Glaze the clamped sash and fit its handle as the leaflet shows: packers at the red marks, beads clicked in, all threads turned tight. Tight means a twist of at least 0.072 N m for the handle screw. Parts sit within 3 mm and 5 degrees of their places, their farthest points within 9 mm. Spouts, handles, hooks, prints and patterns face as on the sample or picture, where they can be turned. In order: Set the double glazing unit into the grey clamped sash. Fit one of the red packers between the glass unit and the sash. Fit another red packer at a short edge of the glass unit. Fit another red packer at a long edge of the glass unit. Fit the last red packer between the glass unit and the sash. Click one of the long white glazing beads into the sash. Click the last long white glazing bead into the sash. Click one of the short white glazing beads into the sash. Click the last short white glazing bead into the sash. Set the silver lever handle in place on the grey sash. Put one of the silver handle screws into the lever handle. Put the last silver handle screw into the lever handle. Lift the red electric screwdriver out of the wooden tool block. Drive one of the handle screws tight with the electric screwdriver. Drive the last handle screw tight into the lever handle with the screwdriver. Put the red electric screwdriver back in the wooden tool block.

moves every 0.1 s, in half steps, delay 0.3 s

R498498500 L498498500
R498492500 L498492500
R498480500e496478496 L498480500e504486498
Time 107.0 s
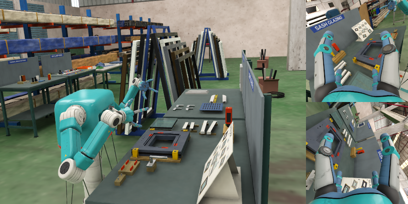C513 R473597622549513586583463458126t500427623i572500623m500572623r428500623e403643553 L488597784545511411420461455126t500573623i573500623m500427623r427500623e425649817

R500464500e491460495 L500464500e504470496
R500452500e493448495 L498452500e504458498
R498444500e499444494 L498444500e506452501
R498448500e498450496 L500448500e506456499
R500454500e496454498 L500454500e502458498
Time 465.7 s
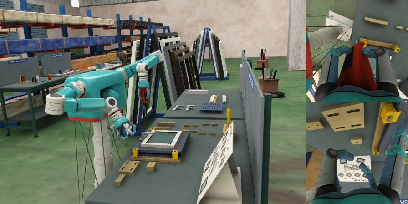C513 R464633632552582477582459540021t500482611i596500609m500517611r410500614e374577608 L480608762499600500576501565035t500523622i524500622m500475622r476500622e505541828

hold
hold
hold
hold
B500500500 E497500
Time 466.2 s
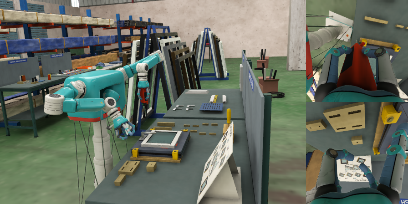C513 R462633631552582477582459539021t500482611i596500609m500517611r410500614e373577608 L480608762499600500576501565035t500523622i524500622m500475622r476500622e506541827

E480500
E451500
R502496504 L496496507 E417500
R500494509498498499500 E388500
R500496504 E371500
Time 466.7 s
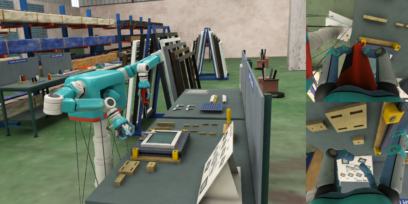C513 R462633630552582477583459538021t500482611i596500609m500517611r410500614e372577608 L481608760499600500577501564035t500523622i524500622m500475622r476500622e508541826

R499500498500500500500 L501496496 E371500
R496498497 E387500
E417500
R494496501 L496494501
R496498499
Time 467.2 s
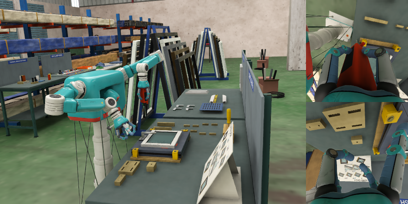C513 R463633631552582477582459540021t500482611i596500609m500517611r410500614e373577608 L480608762499600501576501565035t500523622i524500622m500475622r476500622e506541828

R498498499
R498496501500502500500 L500496500
hold
hold
hold
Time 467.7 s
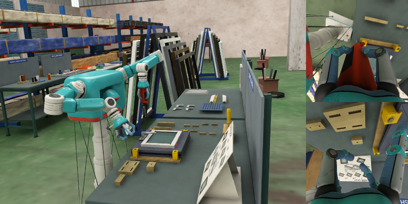C513 R462633631552582477582459540021t500482611i596500609m500517611r410500614e373577608 L480608762499600500576501565035t500523622i524500622m500475622r476500622e505541828

L498498488498506501500
L500498473496514499500
L501498449493524498500
L501500429491536497500
L501504408486546496500
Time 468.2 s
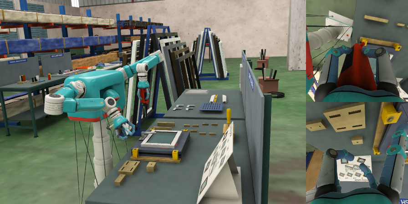C513 R462632631552582477582459539021t500482611i596500609m500517611r410500614e373577608 L480608760498600499578502562035t500523622i524500622m500475622r476500622e506541827

L503504393484552496500
R498498501 L504504388484554494500
L502504391484554490500
R498498501 L502508403484548490500
L501510420488538493500
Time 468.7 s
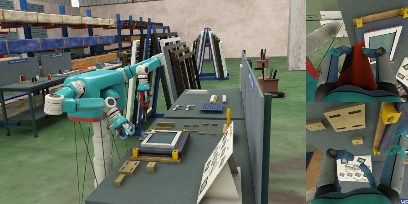C513 R462633631552582477582459539021t500482611i596500609m500517611r410500614e373577608 L481610737499599489596504528035t500523622i524500622m500475622r476500622e509546811

L502516445492526494500
L500520466494514495500
L499524482498506499500
L499526490e498510486
L498524494
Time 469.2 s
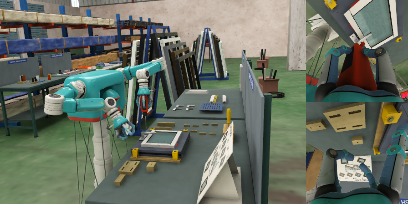C513 R462633631552582477582459539021t500482611i596500609m500517611r410500614e373577608 L483615715500598478600498493035t500523622i524500622m500475622r476500622e509552794

L499518496
L498512499
L498506501
L498500501
hold
